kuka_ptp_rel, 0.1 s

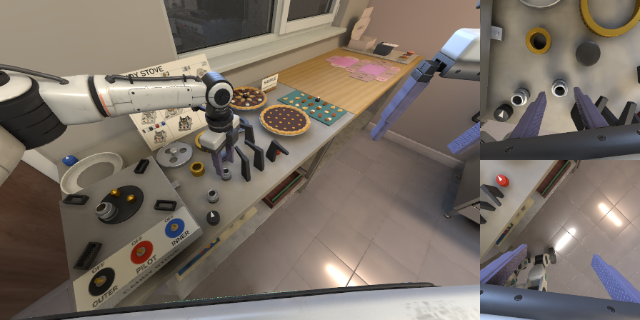R joints 123 73 -93 110 -70 114 -120, 360 -370 282, 0 0 -100, -34 -94 0, 128. L joints 95 12 -101 80 97 -81 -55, 491 21 72, 0 -1 -100, 85 -53 0, 55. Torso joints 388. Base. Camera 147 -5 494, 65 -5 -76, -7 -100 0

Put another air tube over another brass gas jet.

R: PTP_REL {A1 -0.01, A2 -0.06, A3 -0.01, A4 -0.05, A5 0.00, A6 0.00, A7 0.01}
L: PTP_REL {A1 -0.94, A2 -0.10, A3 -0.39, A4 -0.37, A5 -0.72, A6 0.72, A7 -0.17}
